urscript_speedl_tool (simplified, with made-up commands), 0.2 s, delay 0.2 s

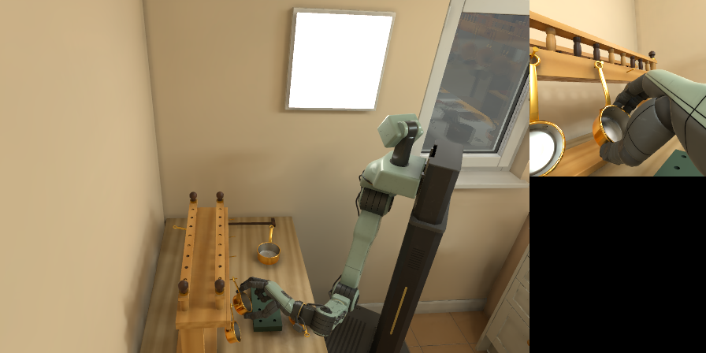R -11 1023 899, -89 46 2, -31 -64 71, 61, tips 20 16 149, 30 96 150, 8 97 150, -13 51 67. Base. Camera 1147, 3 51 86, 100 -5 0

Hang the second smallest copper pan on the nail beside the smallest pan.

speedl(in_tool([0.000, 0.000, 0.000, 0.00, 0.00, 0.00]), a=5)
rq_move(153)
set_thumb([0.000, 0.000, 0.000])
set_index([0.000, 0.000, 0.000])
set_middle([0.000, 0.000, 0.000])
set_ring([0.000, 0.000, 0.000])
set_base([0.000, 0.000, 0.00])
